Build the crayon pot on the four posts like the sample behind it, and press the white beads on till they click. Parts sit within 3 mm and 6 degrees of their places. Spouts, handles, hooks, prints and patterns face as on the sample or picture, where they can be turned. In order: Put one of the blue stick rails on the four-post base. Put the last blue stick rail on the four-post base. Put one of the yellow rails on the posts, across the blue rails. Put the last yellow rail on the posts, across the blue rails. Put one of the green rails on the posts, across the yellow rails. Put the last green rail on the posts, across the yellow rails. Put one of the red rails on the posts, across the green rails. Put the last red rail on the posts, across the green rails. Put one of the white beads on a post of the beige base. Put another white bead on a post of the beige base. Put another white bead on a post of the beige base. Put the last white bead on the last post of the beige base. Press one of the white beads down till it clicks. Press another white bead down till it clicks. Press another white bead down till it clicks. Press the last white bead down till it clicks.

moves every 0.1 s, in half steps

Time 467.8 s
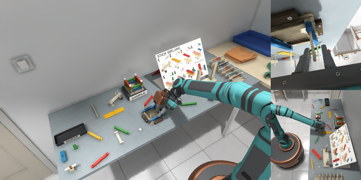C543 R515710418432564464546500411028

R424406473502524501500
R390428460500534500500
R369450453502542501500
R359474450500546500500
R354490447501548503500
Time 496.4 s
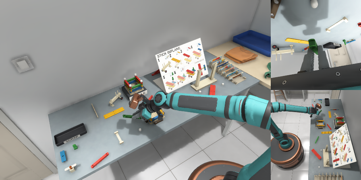C543 R482698407426566510485499401011

R596480533502450501500
R599484532500450500500
R599486532500450500500
R600486533498448499500
R600490533498448499500
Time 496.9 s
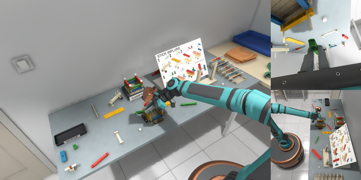C543 R500695413426565487518500402011

R600496533499450497500
R591510530501456498500
R575526524501464498500
R551536515501474498500
R528538508
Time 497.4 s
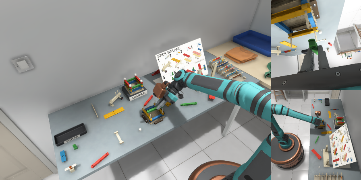C543 R516697418432565467544500410011

R512528502
hold
hold
hold
hold
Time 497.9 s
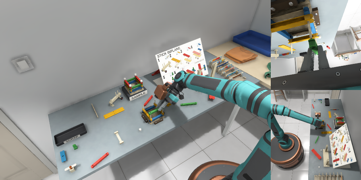C543 R518701419434566465547500412011

hold
R500500500
R500504500500498500500
R500506500
R501510498
R501510498
R501512498
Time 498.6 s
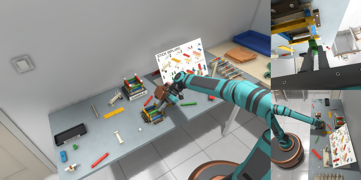C543 R517702419434566464547500412011

hold
hold
hold
hold
R501512498
R501526498
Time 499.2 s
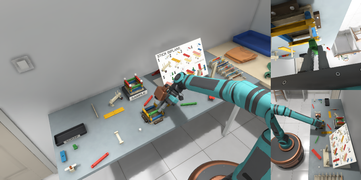C543 R517704419434566464547500412011

R501540498
R501542498
R501536498
R501526498
hold
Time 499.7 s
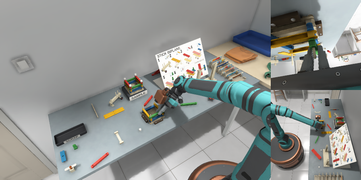C543 R517711419434566464547500412011

hold
hold
hold
hold
R501498498500500500517
hold
